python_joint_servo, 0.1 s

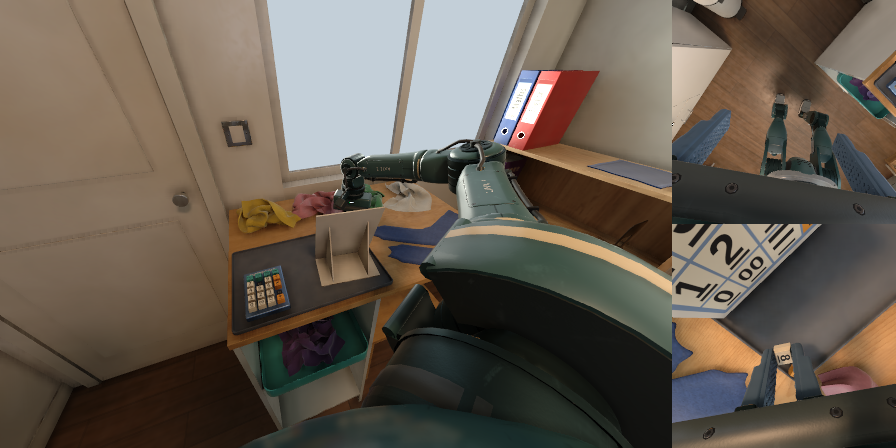R joints 99 73 -116 74 -82 74 -119, 449 -541 59, 0 0 -100, 88 47 0, 18. L joints 137 42 -109 107 -53 94 -119, 380 170 335, 0 0 -100, 0 -100 0, 110. Torso joints 460. Base. Head -48 36. Camera 88 -65 504, 54 -60 -59, -74 -67 0
right.servo_j([1.733, 1.268, -2.024, 1.288, -1.434, 1.297, -2.072])
right.gripper.move(0.018)
left.servo_j([2.396, 0.733, -1.903, 1.870, -0.933, 1.642, -2.084])
left.gripper.move(0.110)
torso.move(0.460)
base.move(0.000, 0.000, 0.000)
head.move(-0.837, 0.630)

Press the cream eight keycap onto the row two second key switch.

right.servo_j([1.789, 1.219, -2.039, 1.319, -1.393, 1.347, -1.917])
right.gripper.move(0.015)
left.servo_j([2.397, 0.732, -1.903, 1.867, -0.932, 1.644, -2.086])
torso.move(0.459)
